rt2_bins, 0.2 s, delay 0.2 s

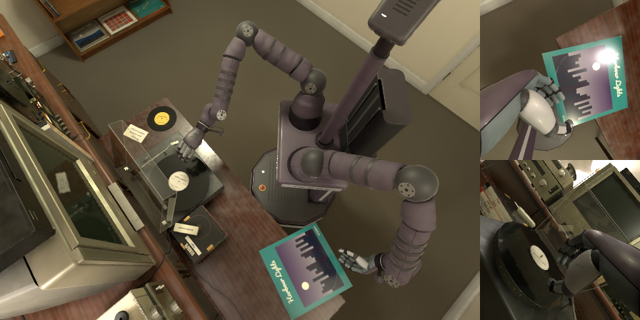R 615 120 157, 47 41 -78, 18 82 54, 40, tips 15 15 139, 21 69 141, 4 69 140, -13 70 136, -27 73 121. L -105 504 139, 77 -38 -51, 31 -46 83, 45, tips 15 -12 139, 21 -72 140, 4 -72 140, -13 -73 136, -27 -75 121. Camera 303 590 1297, 5 -38 -92, -100 -9 -1

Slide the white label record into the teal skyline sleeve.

0 119 122 130 141 134 122 166 128 128 128 128 128 128 128 128 128 128 128 128 128 128 128 124 126 122 120 115 152 154 128 128 128 128 128 128 128 128 128 128 128 128 128 128 128
